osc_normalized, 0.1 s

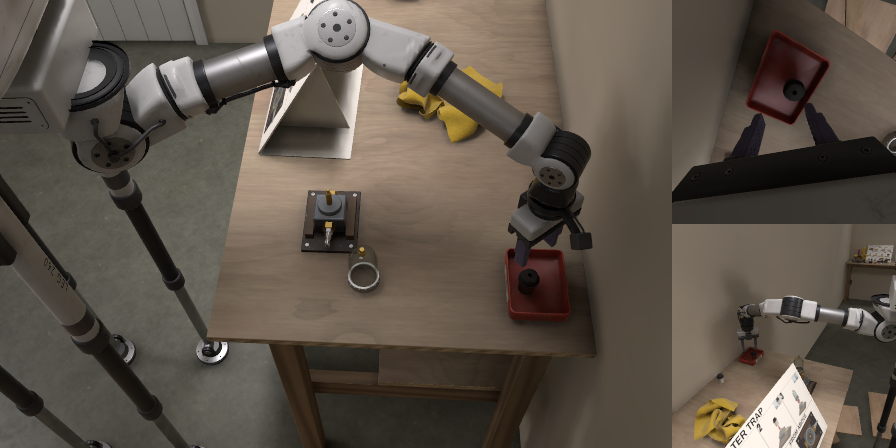R 894 -50 892, 1 -2 -100, -81 -59 0, 56. Base. Camera 640 -677 1880, -7 57 -82, 100 3 -7

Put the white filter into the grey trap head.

[0.034, 0.133, -0.009, -0.017, -0.029, 0.076, -0.02, 0.000, 0.000, 0.000]
